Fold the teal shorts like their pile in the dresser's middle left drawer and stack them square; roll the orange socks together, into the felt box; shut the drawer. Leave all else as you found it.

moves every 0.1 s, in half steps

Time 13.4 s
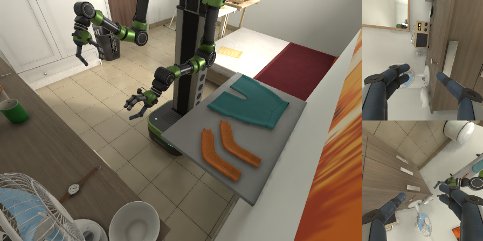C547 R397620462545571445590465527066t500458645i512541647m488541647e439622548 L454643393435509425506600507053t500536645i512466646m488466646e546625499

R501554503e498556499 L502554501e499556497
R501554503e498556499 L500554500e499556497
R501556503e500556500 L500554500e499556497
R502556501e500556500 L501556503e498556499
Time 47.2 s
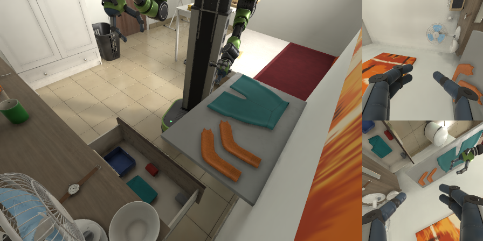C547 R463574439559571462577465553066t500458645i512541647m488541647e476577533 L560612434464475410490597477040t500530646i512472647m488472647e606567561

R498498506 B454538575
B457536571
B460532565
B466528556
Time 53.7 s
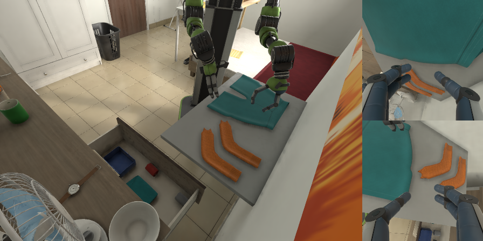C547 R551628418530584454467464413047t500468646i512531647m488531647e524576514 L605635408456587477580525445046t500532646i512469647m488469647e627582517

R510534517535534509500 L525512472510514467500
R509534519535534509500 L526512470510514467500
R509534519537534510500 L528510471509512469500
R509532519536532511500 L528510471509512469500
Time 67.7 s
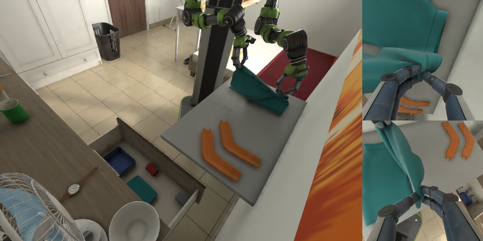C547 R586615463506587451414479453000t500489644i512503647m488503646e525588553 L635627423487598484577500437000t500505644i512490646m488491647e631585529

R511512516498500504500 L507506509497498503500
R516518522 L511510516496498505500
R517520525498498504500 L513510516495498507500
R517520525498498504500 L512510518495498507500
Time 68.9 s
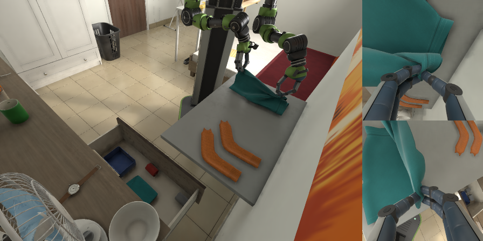C547 R595626473500586450417472451000t500489644i512503647m488503646e523588556 L640633430477594476578503438000t500505644i512490646m488491647e632587540

R519528526502496505500 L514518517494498508500
R519528526502496505500 L513518516494498508500
R519528526502496505500 L514516517494498508500
R519528526502496505500 L512516518495498507500
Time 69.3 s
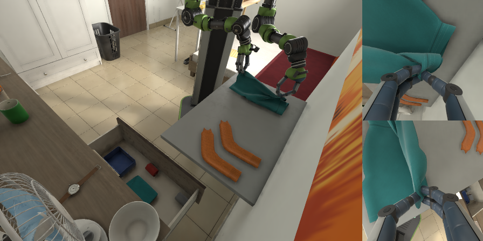C547 R598631477499587451419470449000t500489644i512503647m488503646e524588556 L642636432473592473579505439000t500505644i512490646m488491647e632588544

R519528526501494507500 L512518518493498506500
R517526525501494507500 L511518516492498508500
R515526522503492508500 L510518513494498508500
R514524519506492507500 L510516511493498510500
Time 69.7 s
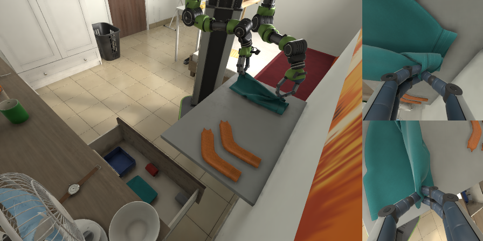C547 R601636481497587451422467446000t500490644i512503647m488503646e525588556 L644639435469590469579507439000t500505644i512490646m488491647e632588548

R512524518508492508500 L509516510494498508500
R514522519508492508500 L509516510494498508500
R514524519507492509500 L508516512494498508500
R514522519505492509500 L508516512493498510500
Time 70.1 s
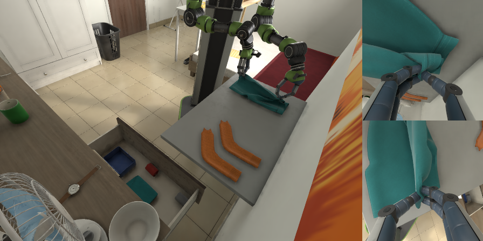C547 R604640483494589455426466442000t500490644i512504647m488503646e527587554 L645642436465587467579509439000t500505644i512490646m488491647e631588550

R512522518505492509500 L509516510493498510500
R511522520507492509500 L509516510493498510500
R511524520507492509500 L509516510492498508500
R511524520508492508500 L509516510492496508500
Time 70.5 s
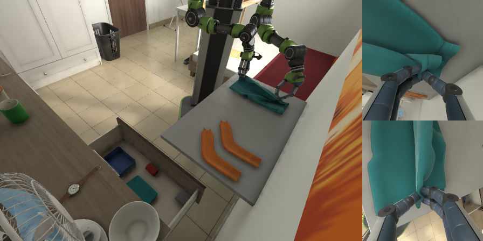C547 R606644486492590457431464438000t500490644i512504647m488503646e530587552 L647645438460584463579511440000t500504644i512490646m488491647e631588552

R512524518508492508500 L508516508492496508500
R511524520508492508500 L508516508493496510500
R511522520507494509500 L508516508494498508500
R506516516 L506510507
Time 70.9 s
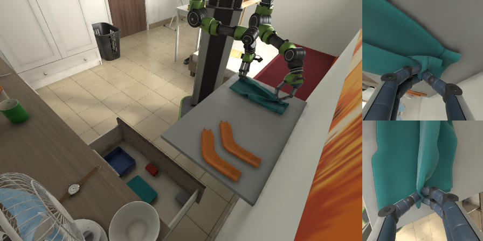C547 R608648488489591460435463434000t500490644i512504647m488503646e533587550 L648648439457581460579513440000t500504644i512490646m488491648e630588553

L505504504497498503500
R499504508502498501500
hold
hold
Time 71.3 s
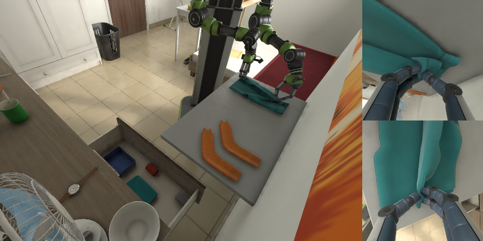C547 R609649489488591461436463433000t500490644i512504647m488503646e534586550 L648649440456579459579513440000t500504644i512490646m488491648e630588554

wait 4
L499496497
hold
hold
R497500507 L500498500500500500500
R498502510 L501498503
R500502511 L503500503
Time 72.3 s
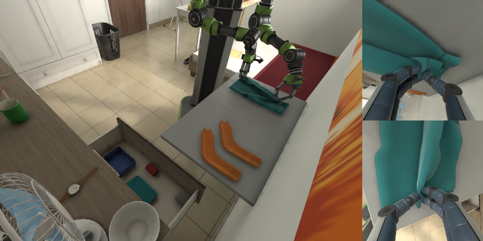C547 R609649489489591461436463432000t500490644i512504647m488503646e534586550 L648649440455579459579514440000t500504644i512490646m488491648e630588554

R502502512 L502500505
R502502512 L504500506
R501502513
L503498503
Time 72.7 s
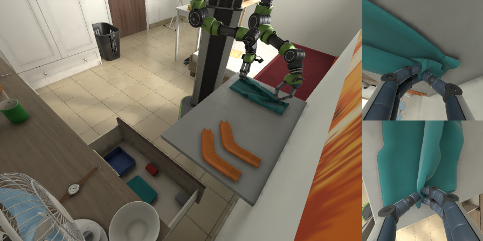C547 R610649490488591461436463433000t500490644i512504647m488503646e534586550 L649649441455579459579514440000t500504644i512490646m488491648e630588554

hold
hold
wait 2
R499498502500500500500 L499498502500500500500
hold
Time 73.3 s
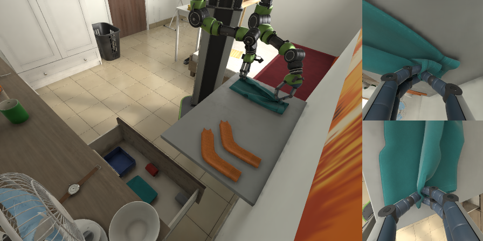C547 R610649491488591461436463432000t500490644i512504647m488503646e534586550 L649649441455579459579514440000t500504644i512490646m488491648e630588554

hold
hold
R499498502 L499498502
hold
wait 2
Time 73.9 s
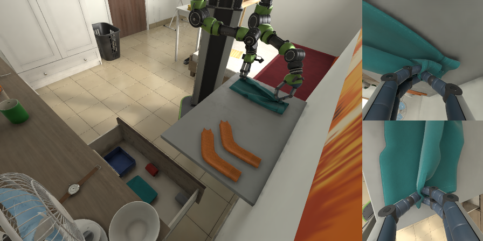C547 R610649490488591461436463433000t500490644i512504647m488503646e535586550 L649649441455579459579514440000t500504644i512490646m488491647e630588554

R497500503
R496500505t500515492i500486492m500487493 L498498499t500485491i500511495m500516492
R493500506t500504498i500499497m500500498 L498496499t500500497i500501498m500504496
R492498508t500492501i500513499m500513500 Lt500515501i500490501m500490499
R495498507t500488502i500516500m500517500 L500496500498498499500t500519501i500487501m500487499
Rt500487502i500516500m500517500 Lt500520502i500487501m500486500
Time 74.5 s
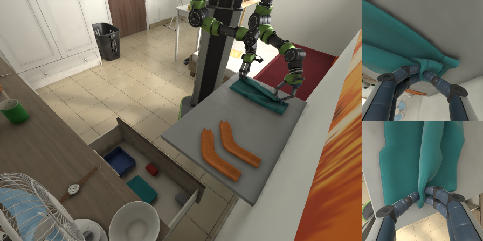C547 R610649491488591461436463432012t500484644i512513646m488513646e534587550 L649649441455579459579514440014t500515644i512484646m488484646e630588554

R498496504t500493501i500509500m500509500 L500496504t500510501i500493501m500492500
R502492505i500503500 L501492507t500503500
R505488509 L502488510m500500501
R506484511t500501500 L504484511t500499500m500501500
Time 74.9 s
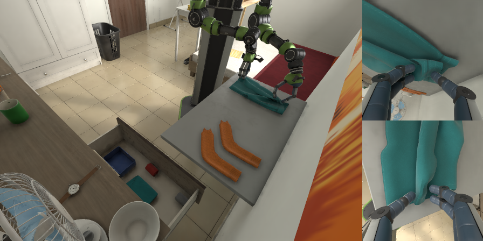C547 R610648492488591461436463432027t500477645i512522646m488522646e534587550 L649648442455579458579513441031t500525645i512476647m488476646e629588555

R508482512 L506482511
R508480512 L508480512
R510480513 L508480512
R510480513 L508480512
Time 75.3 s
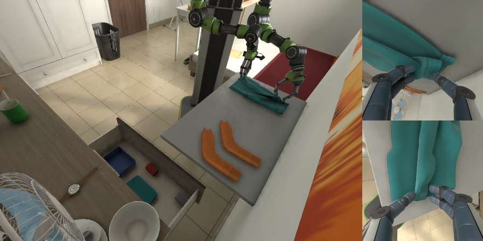C547 R612646493488591461436463432026t500478645i512521646m488522646e534586550 L651645443456579458579513441030t500524645i512476647m488477646e629588556

R507480514 L508480512
R507476514 L507476514
R509470515 L510472517
R511466516 L512468518
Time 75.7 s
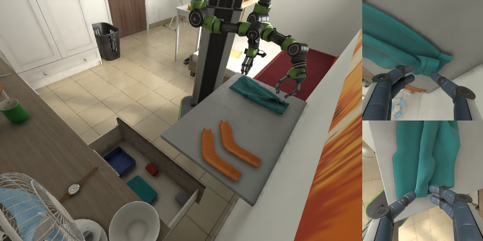C547 R613642495488591461436463432026t500478645i512521646m488522646e535586551 L652642445455579458579513441030t500524645i512476647m488477646e628587558

R511462516 L512466518
R511462516 L512466518
R511462516 L512466518
R510462517 L514464519
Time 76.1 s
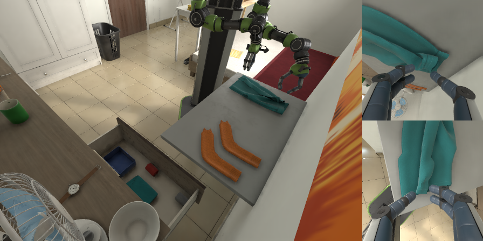C547 R615636498488591461436463432026t500478645i512521646m488522646e536586551 L654637448456579458579513441030t500524645i512476647m488477646e627587559

R510464517 L512466518
R508474512 L507476514
hold
hold
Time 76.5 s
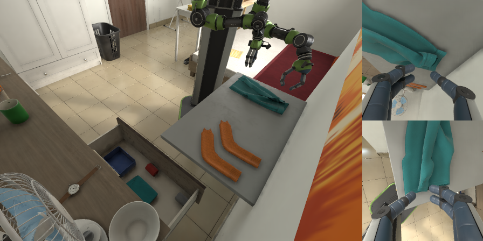C547 R617632499488591461436463432026t500478645i512521646m488522646e537586550 L656633450456579458579513441030t500524645i512476647m488477646e626587560

hold
R497498503
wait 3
R497500503
hold
